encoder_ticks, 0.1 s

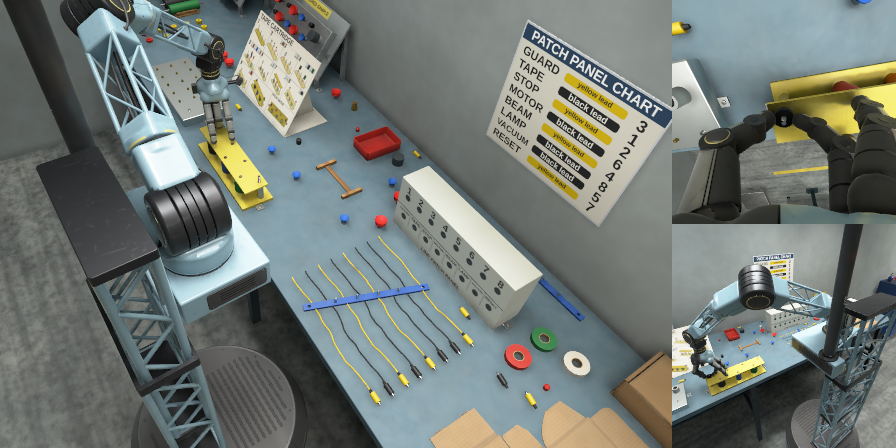R joints -89 62 -43 89 52 50 133, 407 658 107, 0 0 -100, -26 -96 0, 22, tips 0 -24 176, 30 96 176, 0 22 177, -30 97 176. Torso joints 673. Base. Camera -128 -698 1228, 41 51 -76, 82 -57 6
1030,2754,1561,3059,2635,2622,3556,22,0,-24,176,30,96,176,0,22,177,-30,97,176,673,0,0,2048

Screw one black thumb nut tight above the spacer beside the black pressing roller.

1031,2752,1564,3061,2631,2622,3544,7,0,-21,175,30,96,176,0,18,176,-30,97,176,673,0,0,2048
